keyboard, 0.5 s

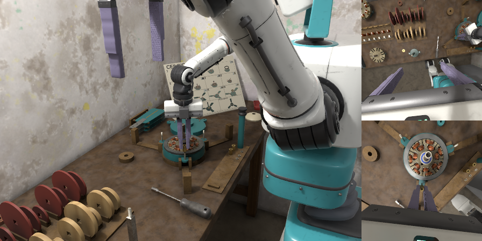R -3 521 938, 0 100 1, 100 0 4, 13. L -85 134 581, 0 100 0, 46 0 89, 128. Base. Camera 626, -1 41 91, 100 3 0

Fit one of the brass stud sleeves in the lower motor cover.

R> f34 x13
